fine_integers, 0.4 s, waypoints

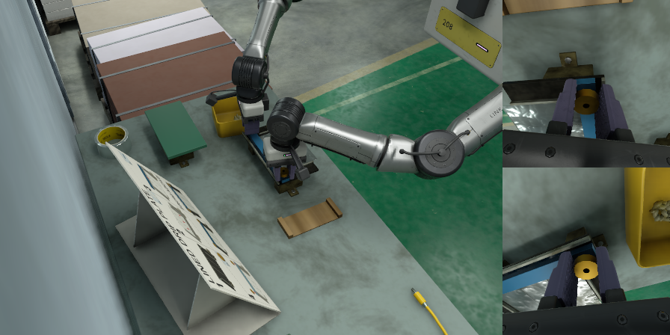R 626 -150 946, 0 0 -100, -23 -97 0, 24. L 624 38 941, 0 0 -100, 96 -26 0, 24. Base. Camera 1030 737 1806, -29 -63 -72, -90 43 -1
62617,-14991,94577,31191,-3605,17,2417,62413,3831,94149,24977,19040,-73,2417,0,0,0

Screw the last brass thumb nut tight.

62635,-14849,94577,26852,-16246,-7,17,62433,3841,94256,30668,6720,-87,16,1,7,0
